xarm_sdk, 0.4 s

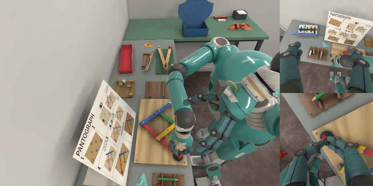R 363 256 65, -1 0 -100, 88 -47 -1, 6, tips 0 -13 145, 12 10 147, -12 12 146. L 378 376 435, 68 -2 -74, 3 -100 6, 126, tips 0 75 145, 12 -74 147, -12 -74 147. Base. Camera 505 652 809, 3 -73 -68, -100 2 -6
right.set_servo_cartesian([363.0, 256.4, 65.4, -179.7, 0.0, 61.8])
right.set_gripper_position(41)
right.move_thumb(0.0, -12.7, 144.6)
right.move_index(11.5, 9.6, 146.6)
right.move_middle(-11.5, 11.5, 146.3)
left.set_servo_cartesian([378.4, 376.0, 434.5, 175.5, -42.5, 5.0])
left.set_gripper_position(850)
left.move_thumb(0.0, 75.1, 145.4)
left.move_index(11.5, -74.1, 146.5)
left.move_middle(-11.5, -74.1, 146.5)
base.move(0.0, 0.0, 0.0)

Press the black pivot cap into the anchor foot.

right.set_servo_cartesian([363.0, 256.3, 54.8, -179.7, 0.0, 61.8])
right.set_gripper_position(0)
right.move_thumb(0.0, -5.9, 141.7)
right.move_index(11.5, 5.3, 145.1)
right.move_middle(-11.5, 5.3, 144.3)
